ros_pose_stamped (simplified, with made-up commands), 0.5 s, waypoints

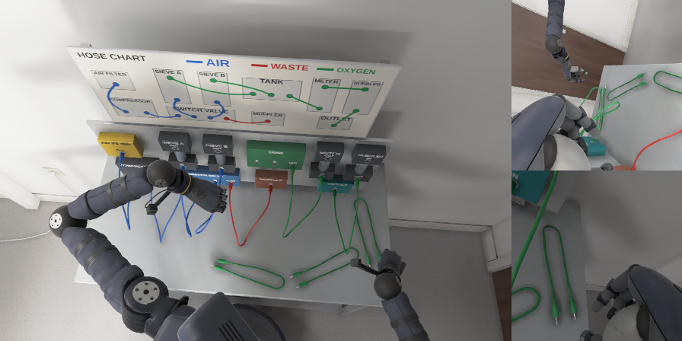R 515 -312 163, 0 -1 -100, 99 -10 0, 14, tips 15 27 124, 15 67 125, 6 43 75, -10 40 66, -21 39 60. L 410 228 369, 42 -8 -90, 18 98 0, 19, tips 15 -23 124, 15 -71 125, 6 -43 74, -10 -41 66, -21 -39 59. Base. Camera 116 -62 1442, 37 20 -91, 46 -89 -1
right_pose: {position: {x: 0.5151, y: -0.3121, z: 0.1634}, orientation: {x: 0.743, y: 0.669, z: -0.006, w: 0.005}}
right_gripper: {position: 0.0135}
right_thumb: {thumb_x: 0.0148, thumb_y: 0.0266, thumb_z: 0.1244}
right_index: {index_x: 0.0153, index_y: 0.0669, index_z: 0.1254}
right_middle: {middle_x: 0.0064, middle_y: 0.0434, middle_z: 0.0746}
right_ring: {ring_x: -0.0098, ring_y: 0.0402, ring_z: 0.0661}
right_little: {little_x: -0.0215, little_y: 0.0390, little_z: 0.0595}
left_pose: {position: {x: 0.4096, y: 0.2285, z: 0.3688}, orientation: {x: 0.086, y: 0.972, z: -0.022, w: 0.218}}
left_gripper: {position: 0.0190}
left_thumb: {thumb_x: 0.0145, thumb_y: -0.0231, thumb_z: 0.1239}
left_index: {index_x: 0.0154, index_y: -0.0709, index_z: 0.1251}
left_middle: {middle_x: 0.0059, middle_y: -0.0434, middle_z: 0.0738}
left_ring: {ring_x: -0.0099, ring_y: -0.0406, ring_z: 0.0657}
left_little: {little_x: -0.0210, little_y: -0.0394, little_z: 0.0592}
base: {forward: 0.0000, left: 0.0000, turn_left: 0.000}

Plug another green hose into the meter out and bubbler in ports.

right_pose: {position: {x: 0.5535, y: -0.3429, z: 0.0884}, orientation: {x: 0.924, y: 0.375, z: 0.064, w: -0.026}}
right_gripper: {position: 0.0138}
right_thumb: {thumb_x: 0.0148, thumb_y: 0.0259, thumb_z: 0.1247}
right_index: {index_x: 0.0151, index_y: 0.0672, index_z: 0.1254}
right_middle: {middle_x: 0.0061, middle_y: 0.0435, middle_z: 0.0738}
right_ring: {ring_x: -0.0098, ring_y: 0.0403, ring_z: 0.0667}
right_little: {little_x: -0.0208, little_y: 0.0390, little_z: 0.0597}
left_pose: {position: {x: 0.4095, y: 0.2284, z: 0.3690}, orientation: {x: 0.086, y: 0.972, z: -0.022, w: 0.218}}
left_gripper: {position: 0.0184}
left_thumb: {thumb_x: 0.0144, thumb_y: -0.0229, thumb_z: 0.1244}
left_index: {index_x: 0.0152, index_y: -0.0715, index_z: 0.1256}
left_middle: {middle_x: 0.0058, middle_y: -0.0436, middle_z: 0.0741}
left_ring: {ring_x: -0.0100, ring_y: -0.0405, ring_z: 0.0658}
left_little: {little_x: -0.0214, little_y: -0.0395, little_z: 0.0585}
base: {forward: 0.0000, left: 0.0000, turn_left: -0.001}
